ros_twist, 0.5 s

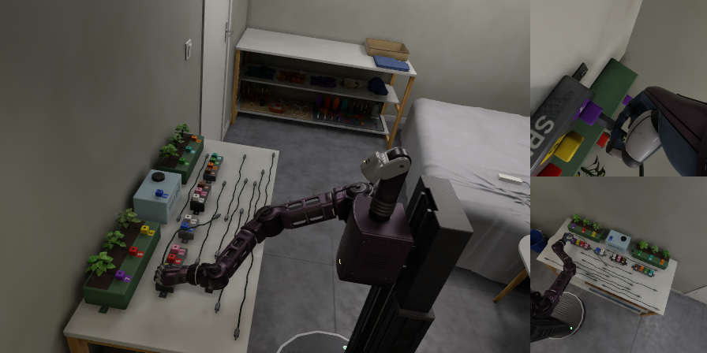R 674 61 79, 74 -63 -22, 65 76 -2, 0, tips 15 29 90, 16 44 92, 5 37 55, -8 35 48, -18 35 43. Base. Camera 359 901 1075, 3 -82 -57, -99 -11 12

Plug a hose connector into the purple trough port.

twist: {linear: {x: 0.000, y: 0.000, z: 0.000}, angular: {x: 0.00, y: 0.00, z: 0.00}}
gripper: {position: 0.014}
thumb: {thumb_x: -0.001, thumb_y: -0.020, thumb_z: 0.006}
index: {index_x: -0.003, index_y: 0.023, index_z: 0.005}
middle: {middle_x: 0.000, middle_y: 0.000, middle_z: 0.005}
ring: {ring_x: 0.000, ring_y: -0.002, ring_z: 0.011}
little: {little_x: 0.001, little_y: -0.002, little_z: 0.008}
cmd_vel: {linear: {x: 0.000, y: 0.000}, angular: {z: 0.000}}
